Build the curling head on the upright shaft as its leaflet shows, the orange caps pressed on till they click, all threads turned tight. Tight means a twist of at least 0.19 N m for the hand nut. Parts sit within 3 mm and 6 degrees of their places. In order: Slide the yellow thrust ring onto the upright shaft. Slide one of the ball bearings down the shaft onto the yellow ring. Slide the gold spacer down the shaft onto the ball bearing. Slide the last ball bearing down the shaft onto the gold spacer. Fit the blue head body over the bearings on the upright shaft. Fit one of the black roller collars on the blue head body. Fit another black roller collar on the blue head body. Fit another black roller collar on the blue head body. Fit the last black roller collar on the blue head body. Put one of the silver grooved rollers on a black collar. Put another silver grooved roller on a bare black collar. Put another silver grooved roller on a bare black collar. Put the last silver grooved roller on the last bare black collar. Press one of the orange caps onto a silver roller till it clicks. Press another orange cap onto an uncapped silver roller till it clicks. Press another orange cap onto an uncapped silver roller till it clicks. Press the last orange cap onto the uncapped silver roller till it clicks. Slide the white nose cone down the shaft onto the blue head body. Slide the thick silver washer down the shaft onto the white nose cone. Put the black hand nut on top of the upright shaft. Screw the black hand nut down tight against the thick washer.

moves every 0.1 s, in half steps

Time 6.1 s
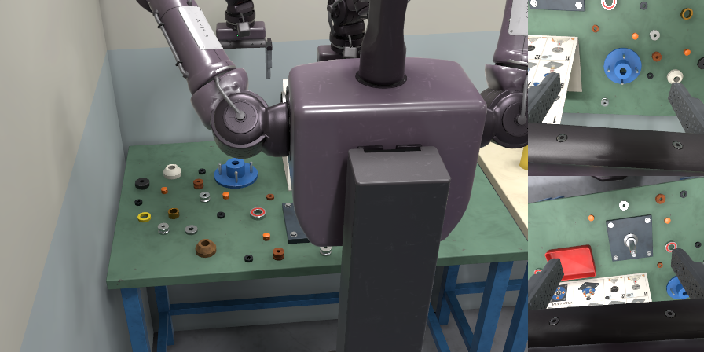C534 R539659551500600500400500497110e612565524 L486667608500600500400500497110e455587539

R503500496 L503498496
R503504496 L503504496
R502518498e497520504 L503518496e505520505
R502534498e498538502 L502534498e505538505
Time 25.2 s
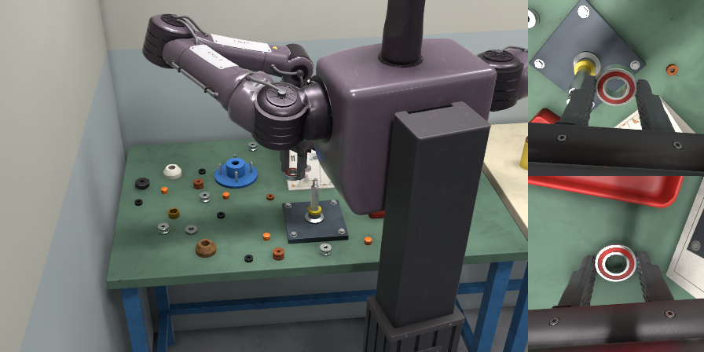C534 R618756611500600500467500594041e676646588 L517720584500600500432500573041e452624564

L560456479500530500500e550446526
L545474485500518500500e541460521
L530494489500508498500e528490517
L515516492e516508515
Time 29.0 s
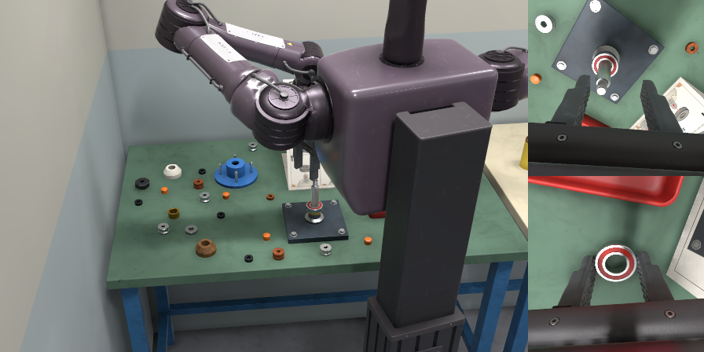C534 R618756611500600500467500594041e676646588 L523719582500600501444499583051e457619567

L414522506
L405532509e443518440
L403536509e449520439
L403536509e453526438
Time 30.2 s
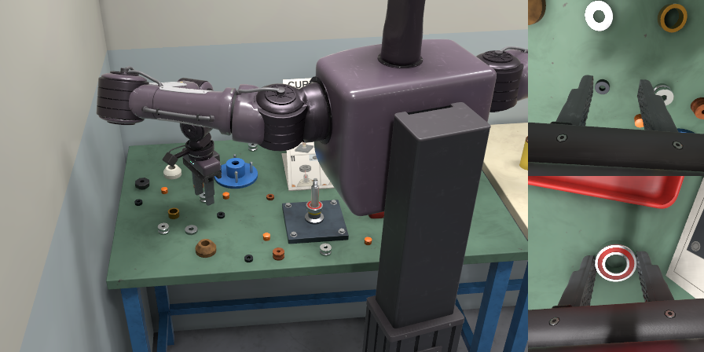C534 R617756610500600500467500594041e676647588 L456743590500600500444500583045e431639529

L407534509
L414532508
L434524508
L457514503
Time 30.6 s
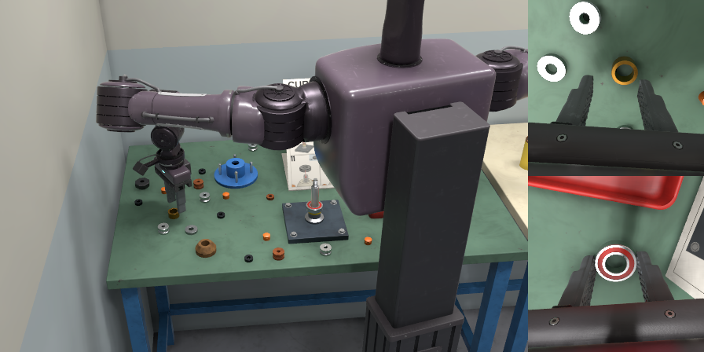C534 R617756611500600500467500594041e676646588 L439750591500600500444500583045e431642528

L478506500
hold
hold
hold
hold
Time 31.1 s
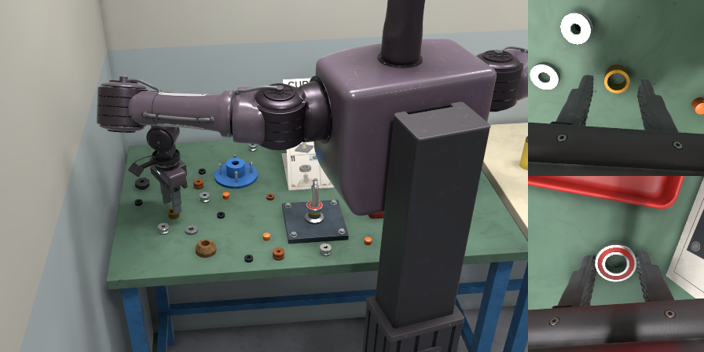C534 R617756610500600500467500594041e676646588 L437750592500600500444500583045e431643528

hold
L502498498
L504498499
hold
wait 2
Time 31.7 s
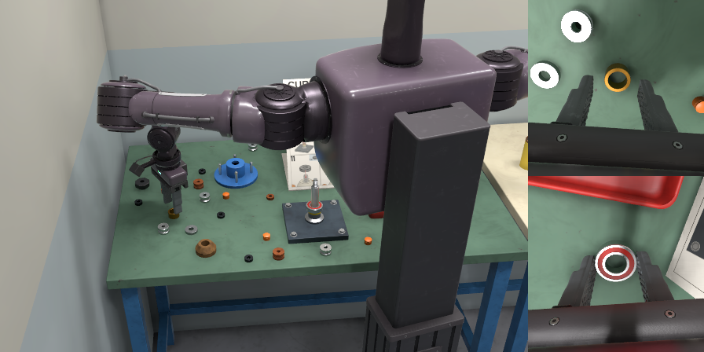C534 R617756610500600500467500594041e676646588 L438750592500600500444500583045e431643528

L502514500
L502526502
L500526500
L500520500500500500494
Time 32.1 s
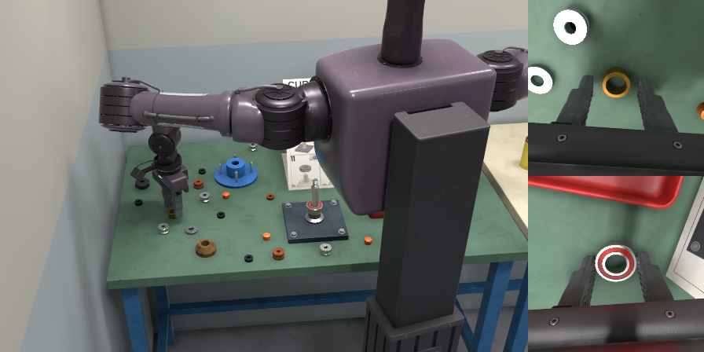C534 R617756611500600500467500594041e676646588 L438755592500600500444500583045e432644530

L500512498
L500504498
hold
hold
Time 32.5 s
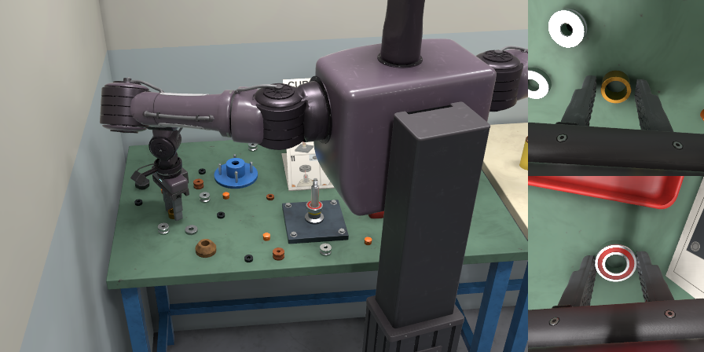C534 R617756610500600500467500594041e676646588 L438757592500600500444500583039e432645531

L500498498500500500494
hold
L500498498500500500494
hold
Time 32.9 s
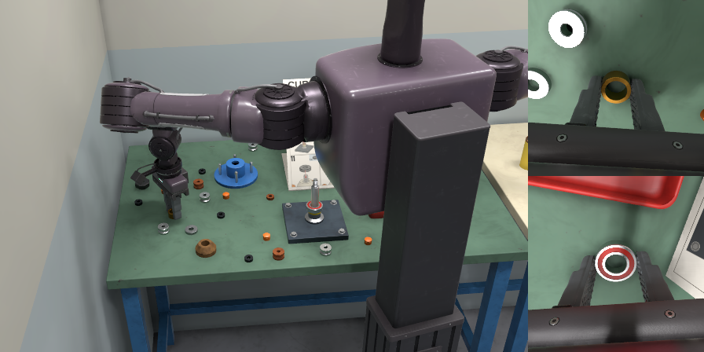C534 R617756611500600500467500594041e676646588 L438757592500600500444500583028e432645531

L500498498500500500494
hold
L502496498500500500494
L507480497
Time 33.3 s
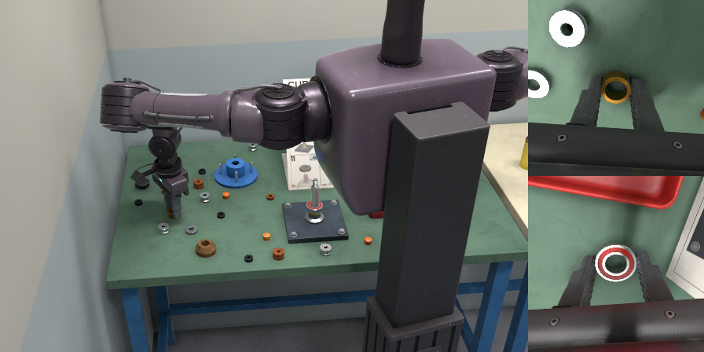C534 R617756611500600500467500594041e676646588 L438756592500600500444500583028e432645531

L515462496
L537458494502502500500
L562464490500504500500
Re499500504 L581464489500506500500e503486509
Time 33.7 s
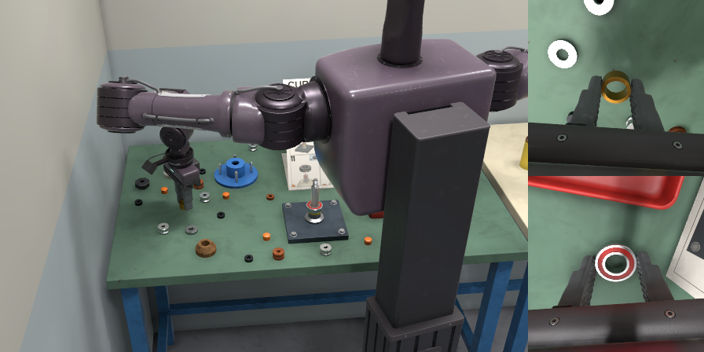C534 R617756610500600500467500594041e676646588 L446749591500600500445500584028e431643528

L593464489500508500500
L597462487498508500500
L596462485498508500500
L596462485500510500500
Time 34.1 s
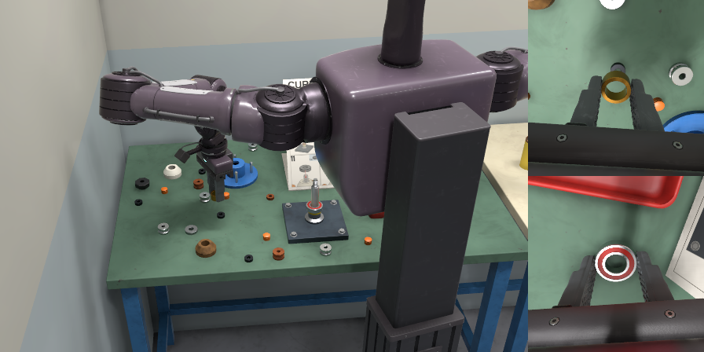C534 R617756611500600500467500594041e676646588 L467740589500600500450500587028e432640531

L595462487500510500500
L595462487500508500500e516480553
L595462487500508498500
L595462487500508498500
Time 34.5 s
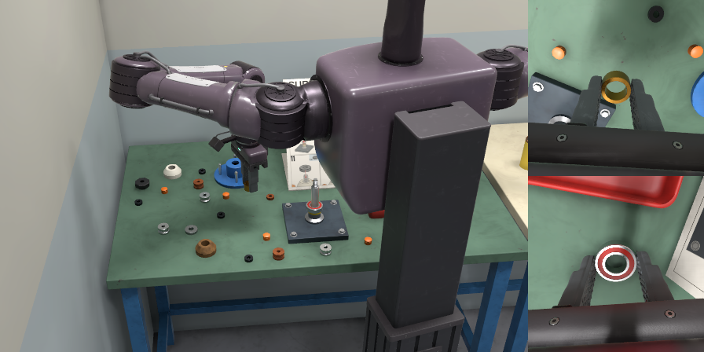C534 R618756611500600500467500594041e675646588 L491731586500600501457499590028e435637542

L596464485498508500500e541464575
L595462487498508500500e550454579
L595462487500508500500e559448574
L596462485500508498500e566452569
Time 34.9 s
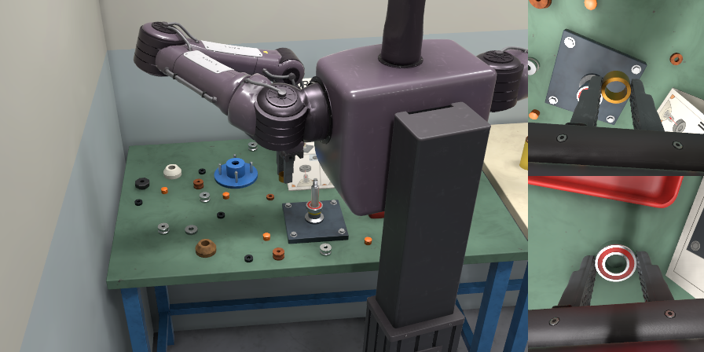C534 R618756611500600500467500594041e676646588 L512723583499600500463499593028e446627559

L590464484500508500500e565464563
L575468488500506500500e565460549
L558478489498506498500e553466533
L533498493e531486519
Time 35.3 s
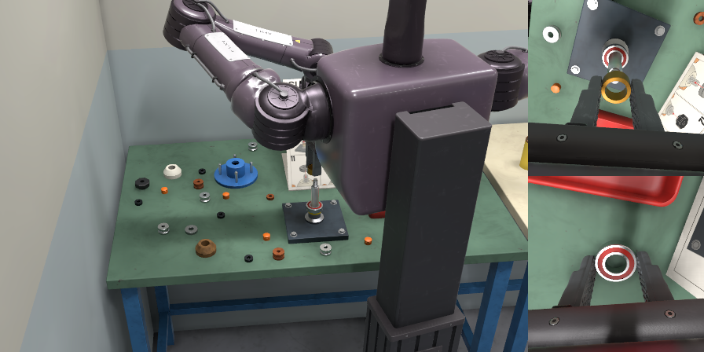C534 R618756611500600500467500594041e676646588 L528717581500600500467500595028e460619570

L513514496e516504513
Le505506505
hold
L500498498502500500500
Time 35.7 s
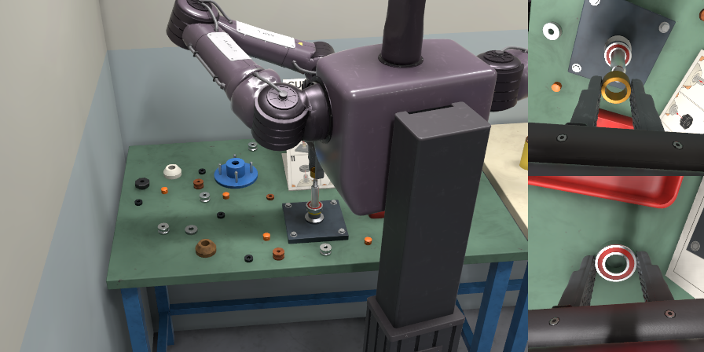C534 R617756611500600500467500594041e676646588 L529719581500600500467500594028e462619571

L500500498
hold
hold
hold
L496498497
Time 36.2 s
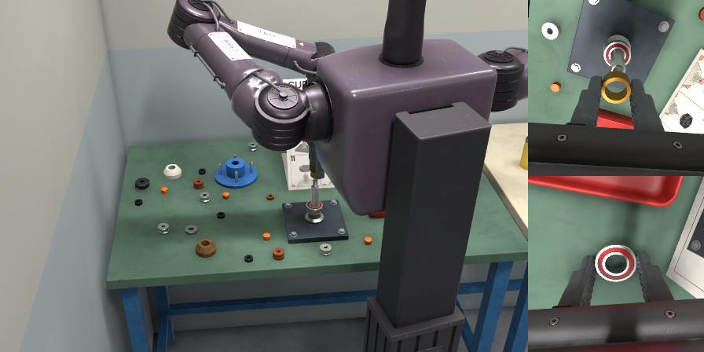C534 R618756611500600500467500594041e676646588 L529719581500600500467500595028e463619572

L494498497
hold
hold
hold
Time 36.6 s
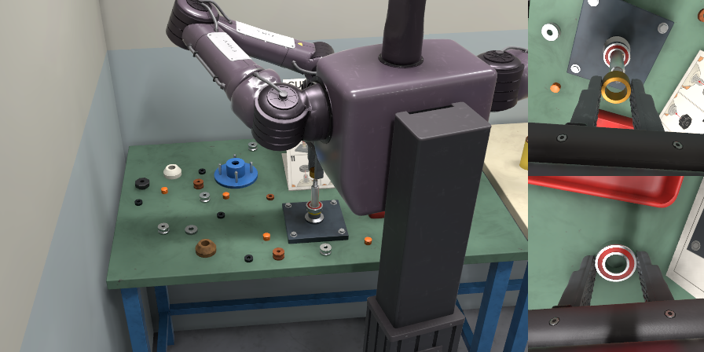C534 R618756611500600500467500594041e676646588 L528719581500600500467500595028e462619571

L500520498
L500540500
L498546500
L498546498
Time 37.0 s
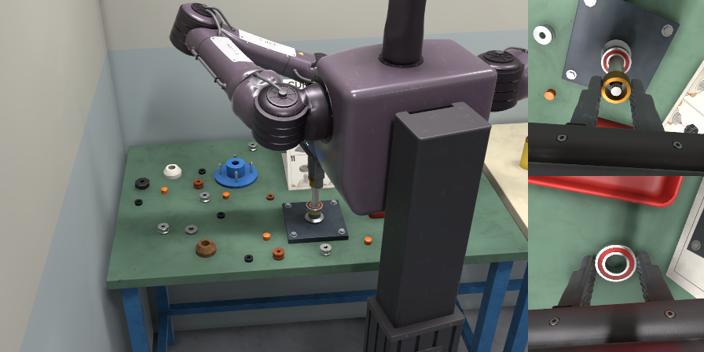C534 R618756611500600500467500594041e676646588 L528728581500600500467500594028e463624574

L498552498
L498558498
L498554498
L499542496
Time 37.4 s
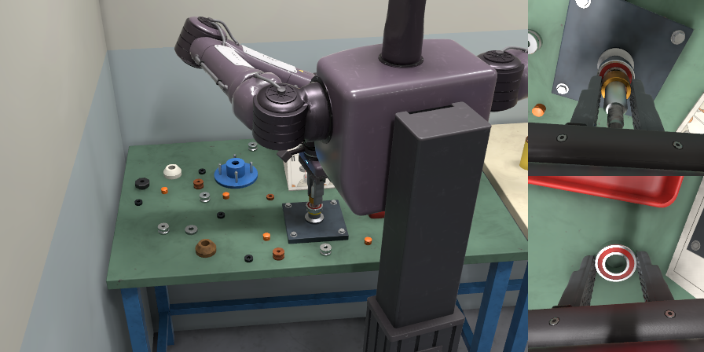C534 R618756611500600500467500594041e676646588 L528740581500600500467500595028e465632577

L499522496
L498506498
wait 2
L498500498500500500510
hold
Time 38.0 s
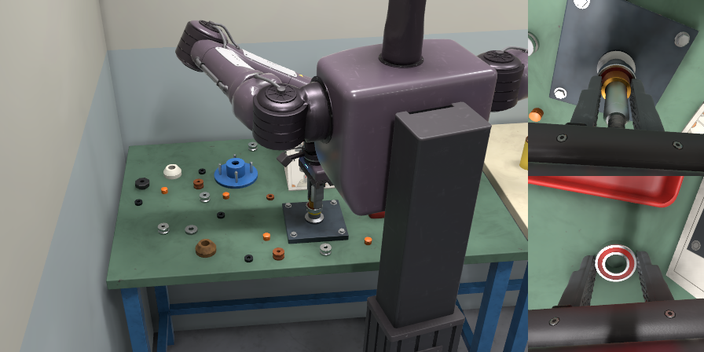C534 R618756611500600500467500594041e676646588 L528742581500600500467500595028e465634578

hold
hold
hold
hold
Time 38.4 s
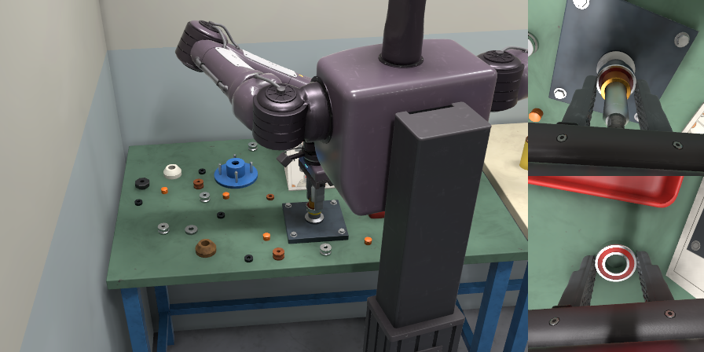C534 R618756611500600500467500594041e676646588 L528742581500600500467500595038e465634578

R498482498 L500484498e502484498
R498456498 L500458498e497468493
R487438492 L499432496e490456484
R468436487 L499412496e485448477
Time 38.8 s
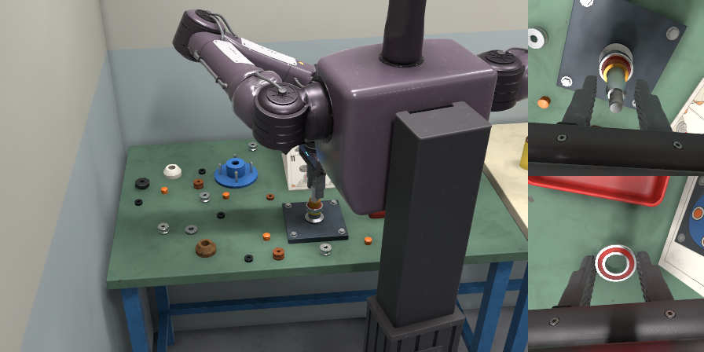C534 R616747610499600500467500594041e677645585 L529731581500600500467500595038e464628576

R445446479 L496412501e484448473
R419458473 L489424508e484454471
R406466469 L476450521498498500530
R402468466 L464480535500494500500
